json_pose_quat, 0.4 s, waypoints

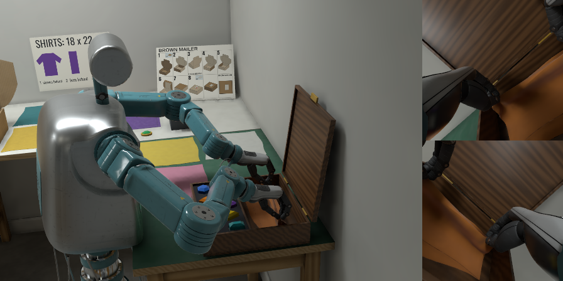R 517 -303 69, 34 -7 -94, 92 -20 35, 0, tips 15 42 123, 20 54 125, 4 54 124. L 569 -118 79, 34 -7 -94, -92 20 -34, 0, tips 16 -43 122, 21 -55 125, 5 -51 123. Base. Camera -109 -1435 899, 32 86 -41, 93 -37 -5
{"right": {"position": [0.517, -0.303, 0.069], "rotation": [0.135, 0.768, 0.617, 0.112], "gripper": 0.000, "thumb": [0.015, 0.042, 0.123], "index": [0.020, 0.054, 0.125], "middle": [0.004, 0.054, 0.124]}, "left": {"position": [0.569, -0.118, 0.079], "rotation": [0.110, -0.616, 0.768, -0.135], "gripper": 0.000, "thumb": [0.016, -0.043, 0.122], "index": [0.021, -0.055, 0.125], "middle": [0.005, -0.051, 0.123]}, "base": [0.000, 0.000, 0.000]}

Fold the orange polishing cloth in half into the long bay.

{"right": {"position": [0.525, -0.305, 0.048], "rotation": [0.158, 0.763, 0.613, 0.127], "thumb": [0.017, 0.057, 0.117], "index": [0.020, 0.043, 0.120], "middle": [0.004, 0.051, 0.123]}, "left": {"position": [0.580, -0.121, 0.055], "rotation": [0.125, -0.613, 0.764, -0.155], "thumb": [0.017, -0.056, 0.117], "index": [0.020, -0.044, 0.121], "middle": [0.005, -0.048, 0.122]}}
